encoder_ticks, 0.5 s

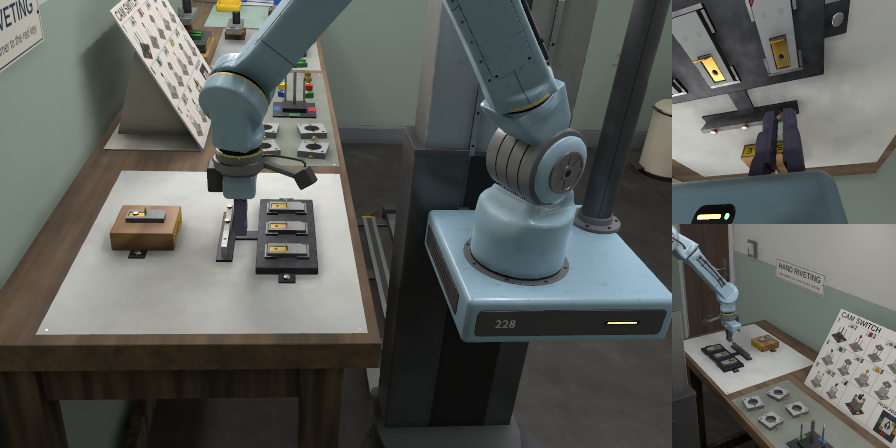R joints 63 29 -25 117 7 44 -22, 116 -437 53, -1 0 -100, 100 0 -1, 7. Torso joints 477. Camera 950 -388 510, -87 9 -48, 8 100 5
2769,2376,1766,3377,2128,2552,1802,7,477

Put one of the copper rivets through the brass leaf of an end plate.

2724,2335,1765,3484,2156,2473,1845,0,477
